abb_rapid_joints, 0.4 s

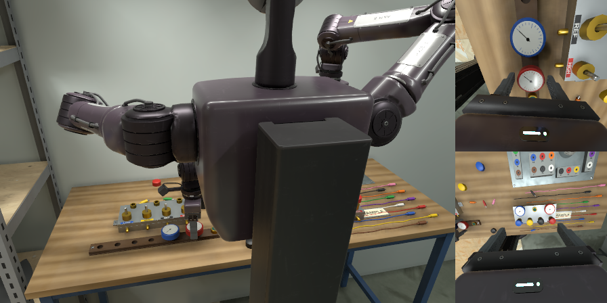R joints -12 132 25 117 -75 40 137, 405 -314 344, 0 0 -100, 0 -100 0, 110. L joints 86 39 -116 125 -68 -18 74, 313 134 41, 0 0 -100, 99 -15 0, 68. Torso joints 776. Base. Camera -478 201 673, 89 -19 -42, -21 -98 1
T_ROB_R: MoveAbsJ [-12.4,132.4,25.3,117.3,-74.8,39.6,137.2], vmax, fine, tool0;
T_ROB_R: g_MoveTo 110.0;
T_ROB_L: MoveAbsJ [86.3,39.1,-116.0,124.5,-67.7,-18.2,74.1], vmax, fine, tool0;
T_ROB_L: g_MoveTo 68.0;
Set_torso [775.6];
Set_base [0.0,0.0,0.0];

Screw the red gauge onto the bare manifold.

T_ROB_L: MoveAbsJ [86.7,39.1,-115.6,125.0,-68.2,-17.7,74.6], vmax, fine, tool0;
T_ROB_L: g_MoveTo 51.0;
Set_base [0.0,-0.1,0.0];
